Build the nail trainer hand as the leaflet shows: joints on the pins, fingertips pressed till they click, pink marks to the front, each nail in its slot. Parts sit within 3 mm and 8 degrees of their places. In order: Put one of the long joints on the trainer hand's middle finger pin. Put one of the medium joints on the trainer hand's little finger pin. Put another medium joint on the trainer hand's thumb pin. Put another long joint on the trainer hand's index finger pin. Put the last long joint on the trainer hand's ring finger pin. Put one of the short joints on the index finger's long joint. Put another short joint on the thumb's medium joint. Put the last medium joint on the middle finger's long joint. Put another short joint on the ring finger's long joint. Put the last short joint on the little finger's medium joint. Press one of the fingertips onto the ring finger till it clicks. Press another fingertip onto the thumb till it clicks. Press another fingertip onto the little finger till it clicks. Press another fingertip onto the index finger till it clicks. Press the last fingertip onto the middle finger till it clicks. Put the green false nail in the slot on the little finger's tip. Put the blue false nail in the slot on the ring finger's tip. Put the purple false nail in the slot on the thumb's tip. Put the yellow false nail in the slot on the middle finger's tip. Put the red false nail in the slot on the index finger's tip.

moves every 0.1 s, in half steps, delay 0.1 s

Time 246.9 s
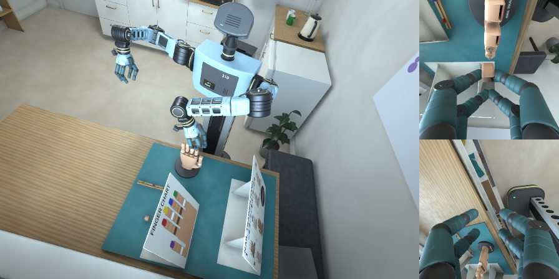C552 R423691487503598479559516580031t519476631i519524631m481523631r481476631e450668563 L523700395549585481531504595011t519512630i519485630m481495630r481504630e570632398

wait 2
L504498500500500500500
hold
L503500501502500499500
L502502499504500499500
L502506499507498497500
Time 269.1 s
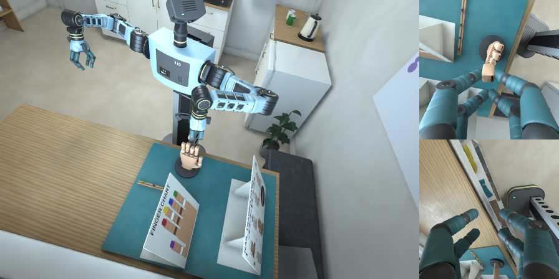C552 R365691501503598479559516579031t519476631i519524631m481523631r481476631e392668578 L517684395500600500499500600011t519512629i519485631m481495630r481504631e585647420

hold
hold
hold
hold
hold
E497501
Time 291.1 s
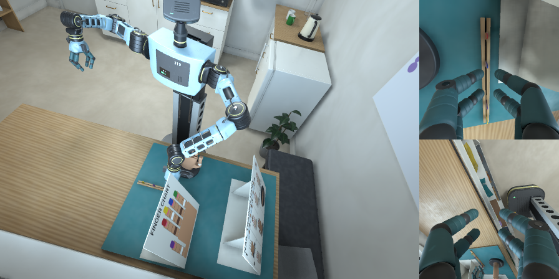C552 R364691501503598479558516580031t519476631i519524631m481523631r481476631e391668577 L494745362496598482477481404015t518516631i519485631m481485631r481515631e557655403

L500552502
L502534502
L502518502
hold
L502500502500500500500
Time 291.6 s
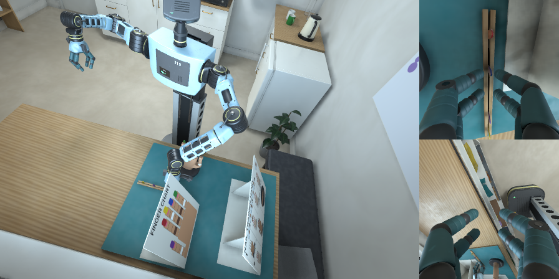C552 R364691501503598479558516580031t519476631i519524631m481523631r481476631e392667577 L493753362495598481478481404015t518516631i519485631m481485631r481515631e555660402

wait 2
Lt500495500i500505500m500504500r500495500
hold
Lt500495500m500504500
Lt500495500i500505500m500504500r500495500
Lt500495500i500505500m500504500r500495500
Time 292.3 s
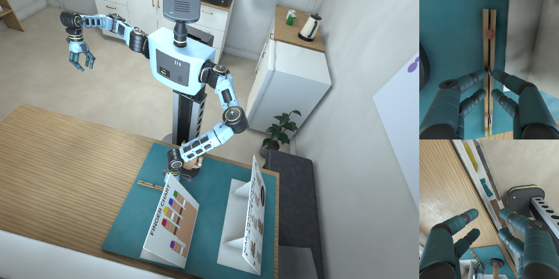C552 R364691501503598479558516580031t519476631i519524631m481523631r481476631e392667577 L493753362495598481478481404006t518511631i519489631m481488631r481511631e555660402

Lt500495500m500504500
Lt500499500i500505500m500504500r500495500
Li500500499m500504500r500497500
Lt500497498i500504498m500502499r500497499
L502500500t500492497i500509496m500508496r500492496
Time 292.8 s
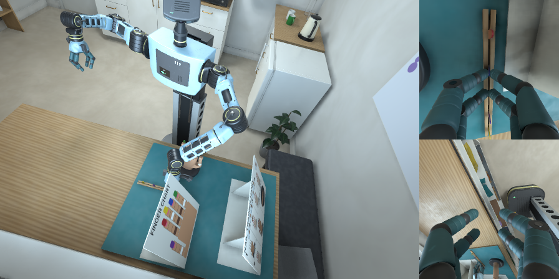C552 R364691501503598479558516580031t519476631i519524631m481523631r481476631e392667577 L493753362495598481478481404000t518508632i519492632m481492631r481506631e555660402

Lt500488495i500515493m500514493r500486492
Lt500488495i500517492m500515492r500485492
L502488502
L502468502t500490495
L502436506
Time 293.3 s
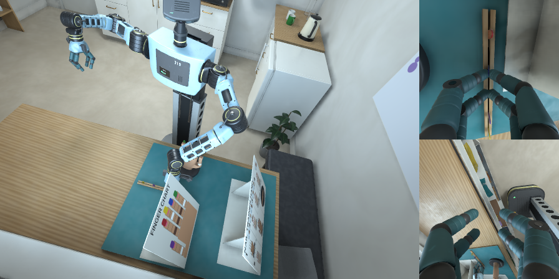C552 R364691501503598479558516580031t519476631i519524631m481523631r481476631e392667577 L493753362495598481478481404000t518506631i519493631m481494630r481505630e555660402

L501406514
L500384528502502498500
L500370548508504499500
L501366564514506497500
L502366576516508497500e533452521
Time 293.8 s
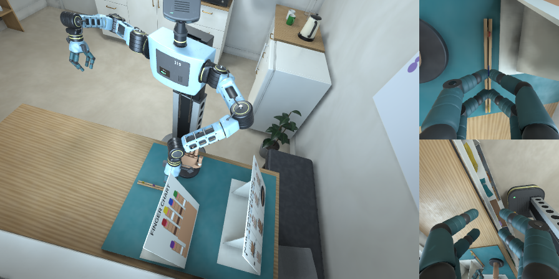C552 R365691501503598479558515580031t519476631i519524631m481523631r481476631e392667577 L493734366495598482477481405000t518506631i519493631m481494630r481505630e562653404

L506370583518508495500e527454520
L509372587518510495500e526456522
L517380590517510493500
L527390594515510493500
L539414593513508493500
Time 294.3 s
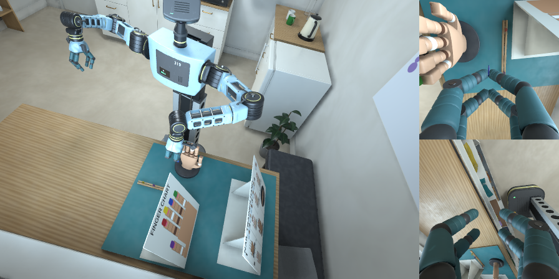C552 R364691501503598479558515580031t519476631i519524631m481523631r481476631e391668577 L494707383496600493471492405000t518506631i519493631m481494630r481505630e569644409

L551444588510506495500
L552472574508506497500
L544496556506504496500
L531506537
hold
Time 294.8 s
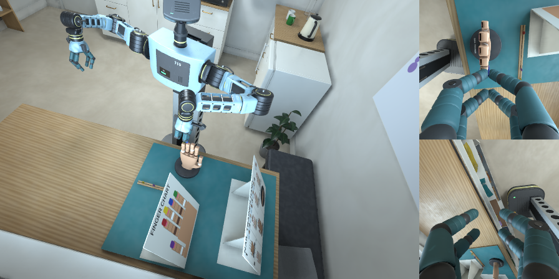C552 R365691501503598479558516580031t519476631i519524631m481523631r481476631e391668577 L503695400499600498466498406000t518506631i519493631m481494630r481505630e579644415

hold
hold
hold
L502504502502500500500
L502508504504500500500
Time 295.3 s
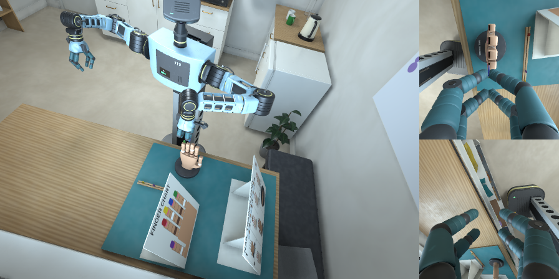C552 R364691501503598479558516580031t519476631i519524631m481523631r481476631e391668576 L505696402500600500466500406000t518506631i519493631m481494630r481505630e580645416

L502514502
L502514502
L502512502
L502510502
L502508502
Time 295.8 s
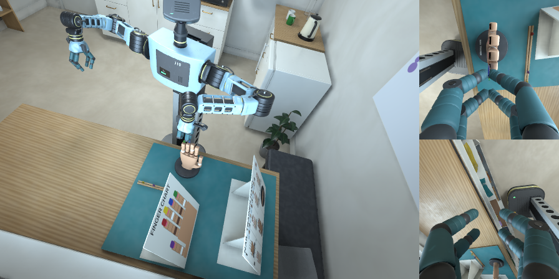C552 R364691500503598479558516580031t519476631i519524631m481523631r481476631e391668576 L505699403500600502466501406000t518506631i519493631m481494630r481505630e580645416

L502506500
L500504500
L500502498
hold
hold
